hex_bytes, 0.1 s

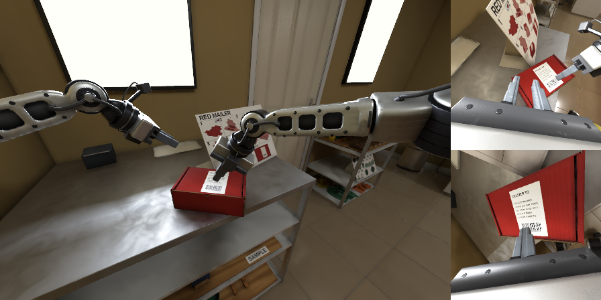R -25 274 385, -47 86 19, 86 50 -12, 0. L -164 171 423, 53 67 53, 63 11 -77, 26. Base. Camera 1258, 0 43 90, 100 0 0

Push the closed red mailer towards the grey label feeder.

82F81979C810802719A2E8197B48027A484C761C32800800800
